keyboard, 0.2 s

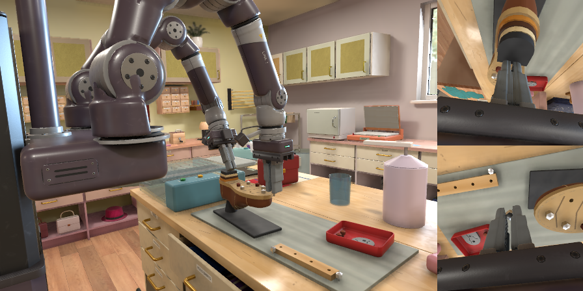R 130 215 736, 2 100 0, -60 1 80, 10. L 30 202 947, 24 86 -44, 88 0 47, 2. Base. Camera 1178, -1 14 99, 100 5 0

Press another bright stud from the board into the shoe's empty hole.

R> a23 r7 w35 e4 x10 L> z4
